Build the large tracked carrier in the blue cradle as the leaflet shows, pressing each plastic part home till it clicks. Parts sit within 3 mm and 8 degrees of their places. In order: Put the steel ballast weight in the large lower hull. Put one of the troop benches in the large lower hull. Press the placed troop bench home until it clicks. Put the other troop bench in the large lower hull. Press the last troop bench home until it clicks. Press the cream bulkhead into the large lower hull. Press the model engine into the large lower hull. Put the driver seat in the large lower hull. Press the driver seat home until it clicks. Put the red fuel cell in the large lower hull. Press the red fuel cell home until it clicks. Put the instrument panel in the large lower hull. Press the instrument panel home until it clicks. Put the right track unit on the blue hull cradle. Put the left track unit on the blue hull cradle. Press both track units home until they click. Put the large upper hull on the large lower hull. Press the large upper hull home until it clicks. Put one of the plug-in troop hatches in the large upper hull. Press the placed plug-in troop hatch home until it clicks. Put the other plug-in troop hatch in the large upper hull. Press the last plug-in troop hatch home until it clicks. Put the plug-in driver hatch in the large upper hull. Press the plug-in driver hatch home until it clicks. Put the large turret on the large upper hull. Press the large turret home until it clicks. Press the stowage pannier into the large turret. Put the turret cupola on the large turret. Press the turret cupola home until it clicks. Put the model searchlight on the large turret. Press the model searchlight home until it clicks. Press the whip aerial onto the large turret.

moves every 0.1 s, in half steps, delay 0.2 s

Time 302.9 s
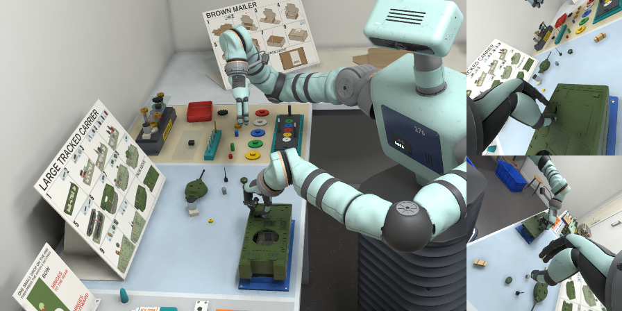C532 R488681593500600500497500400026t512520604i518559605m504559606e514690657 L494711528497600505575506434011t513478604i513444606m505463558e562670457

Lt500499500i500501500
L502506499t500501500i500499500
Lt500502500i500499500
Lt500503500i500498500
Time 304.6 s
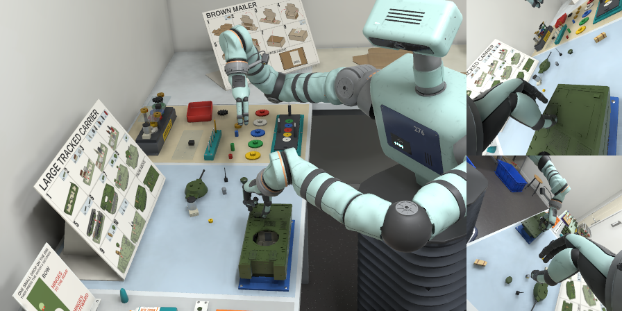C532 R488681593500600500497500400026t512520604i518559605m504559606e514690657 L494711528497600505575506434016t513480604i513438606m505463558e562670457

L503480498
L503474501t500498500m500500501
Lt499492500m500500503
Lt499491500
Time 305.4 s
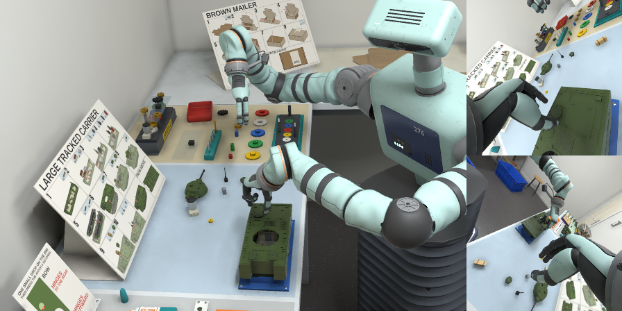C532 R488681593500600500497500400026t512520604i518559605m504559606e514690657 L494707528497600505575506434020t513484605i513438606m505463562e562668456

Lt504498500i500498500m500500501
Lt524487498i500485499m499498514
Lt541469488i501461491m498478537
Lt540453474i506453484m497435538
Lt518446463i507459478m499411508
Lt494455467i508477483
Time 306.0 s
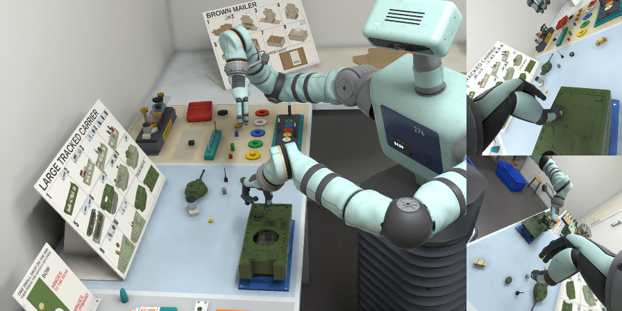C532 R488681593500600500497500400026t512520604i518559605m504559606e514690657 L494707528497600505575506434018t536472603i513422605m504461579e562668456

Lt489475481
Lt492492495i502500500m501493494
Lt497505505i495519515m500517512
Lt494517510i492546524m500558516
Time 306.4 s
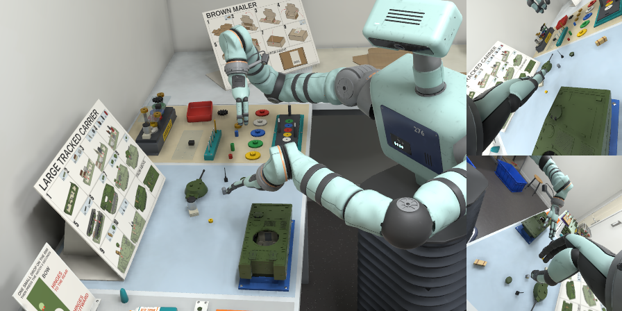C532 R488681593500600500497500400026t512520604i518559605m504559606e514690657 L494707528497600505575506434026t553417564i521381584m503374589e562668456

Lt485529510i493568518m501583489
Lt475536501i498560507m502568465
Lt476532494i501538498m502534462
Lt483521495m501508480
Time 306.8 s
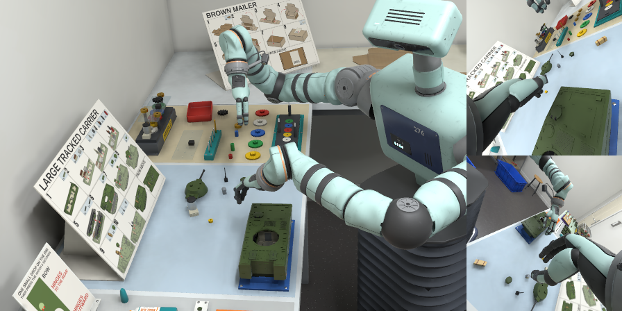C532 R488681593500600500497500400026t512520604i518559605m504559606e514690657 L494707528497600505575506434002t546425572i515410603m503412605e562668456

Lt491510496i500504499m500502494
Lt495504498i500502499m500500495
L502500499496500498500i500502499
L499510498491500496500t499501499
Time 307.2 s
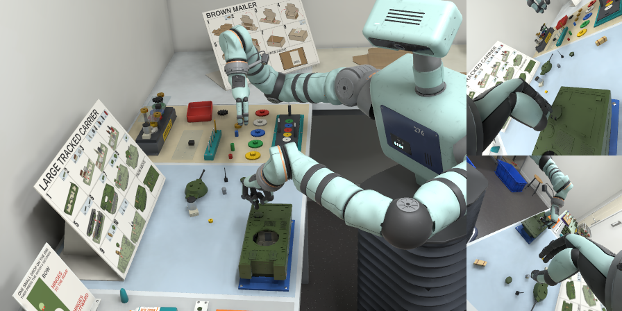C532 R488681593500600500497500400026t512520604i518559605m504559606e514690657 L494707528497600505575506434000t521461570i514457605m505463566e562668456

L497514499491500496500i500501500
L499512498i500502500
L502510499i500501500
L504510500500500500500i500499500
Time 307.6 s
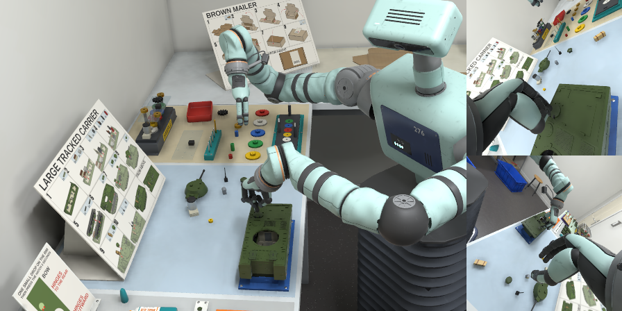C532 R488681593500600500497500400026t512520604i518559605m504559606e514690657 L493709528500600501575501434000t518463568i514460604m505463562e561667458

L504512500
L504518500
L504522500i500499500
L506526499i499497501
